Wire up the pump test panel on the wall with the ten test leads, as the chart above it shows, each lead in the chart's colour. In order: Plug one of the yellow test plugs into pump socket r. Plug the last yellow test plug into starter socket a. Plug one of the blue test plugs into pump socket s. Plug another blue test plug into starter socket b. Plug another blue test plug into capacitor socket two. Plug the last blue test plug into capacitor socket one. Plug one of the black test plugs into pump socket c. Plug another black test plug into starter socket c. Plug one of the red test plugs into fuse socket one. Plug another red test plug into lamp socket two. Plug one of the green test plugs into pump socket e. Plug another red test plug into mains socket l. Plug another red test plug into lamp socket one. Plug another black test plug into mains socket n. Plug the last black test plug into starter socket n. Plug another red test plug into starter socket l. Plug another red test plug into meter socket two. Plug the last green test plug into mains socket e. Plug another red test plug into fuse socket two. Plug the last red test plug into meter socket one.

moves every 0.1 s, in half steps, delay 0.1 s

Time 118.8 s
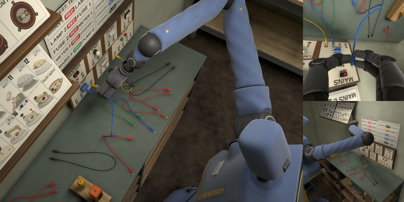C561 R467791422444583492474473407002t500486659i515510660m485511660e603710492

R537534566495502494500e565550523
R537536573495502494500e569552522
R541540581495502494500e572556519
R545544588495504494500e575558517
R549546595493504492500e576558514
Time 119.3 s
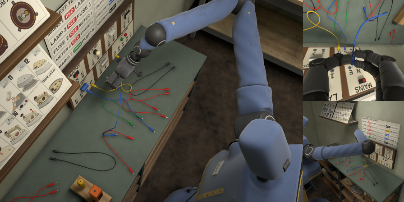C561 R477802442449585488471470409002t500486659i515510660m485511660e621723497

R547548600493504492500e573556511
R547552602493504492500e563552506
R545554601493502492500e559548504
R544556602495502494500e548542500
R543554601496504493500e540532500
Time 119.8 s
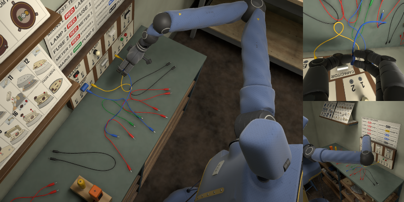C561 R489816469454587483466465412002t500486659i515510660m485511660e637736499

R541554599495504491500e530528501
R537552598495504494500e524526500
R535550592495502494500e514520501
R533546583496502493500
R525542574498502494500
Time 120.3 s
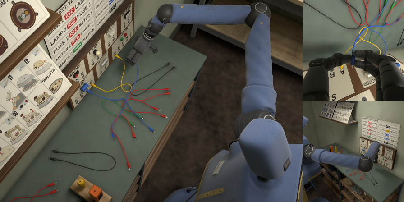C561 R499831495459589479462462415002t500486659i515510660m485511660e643741499

R511540565499502496500e481516503
R490538549500502497500
R469536535
R462530523
R462526514500500500500
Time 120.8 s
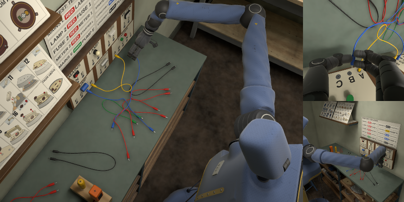C561 R497842510461589478460462416002t500486659i515510660m485511660e634743500

R468518506
R474512504
R481508503
R489504502
R494500500
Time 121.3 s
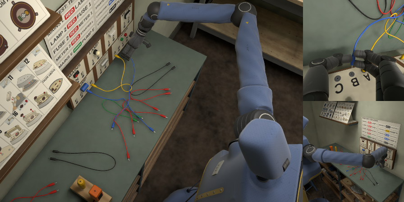C561 R490848512461589477460462417002t500486659i515510660m485511660e626742501

hold
hold
hold
R493488504
R485482507
R482486507
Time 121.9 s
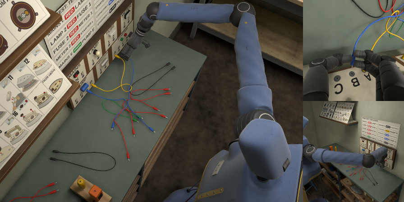C561 R488847513461589477460462417002t500486659i515510660m485511660e624742501

R486494505
R488496505
R491498502
R494498500
R496498498
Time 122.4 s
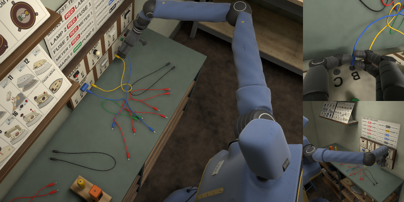C561 R485846515461589477460462417002t500486659i515510660m485511660e621741500

R496496498
hold
hold
hold
hold
